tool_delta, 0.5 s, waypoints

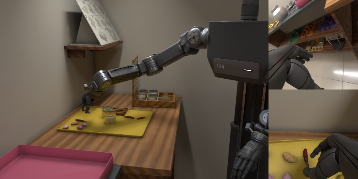R -246 444 1365, -20 97 -13, -55 0 83, 14, tips 13 21 104, 13 58 106, 5 37 62, -8 34 55, -18 33 50. L 382 518 897, 0 100 -1, 86 0 51, 81, tips 13 10 103, 18 -89 104, 3 -90 105, -11 -90 102, -24 -88 86. Base. Camera 521, 0 24 97, 100 0 0

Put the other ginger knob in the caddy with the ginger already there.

R547494511500503502499t500500500i500499500m500500500l500500500 L500500500 B500500500
